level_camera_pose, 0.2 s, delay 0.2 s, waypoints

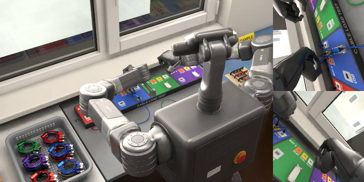R 143 1072 1371, -12 95 30, -65 -31 70, 5, tips 18 32 107, 18 62 108, 6 43 74, -10 40 66, -21 39 59. L -58 1079 1262, -69 69 20, -41 -15 -90, 0, tips 18 -39 107, 19 -50 108, 7 -44 69, -10 -41 61, -22 -40 55. Base. Camera 1160, 0 67 75, 100 0 0
R536768593488595530435469570005t500500500i500500500m500500500r500500500l500500500 L485770566431569520459485410000t500500500i500500500m500500500r500500500l500500500 B500500500

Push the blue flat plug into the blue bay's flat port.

R536768593488595530435469570006t499500500m500500499r500500499 L485770566431570520459485410000t500496498i501503498r500501502
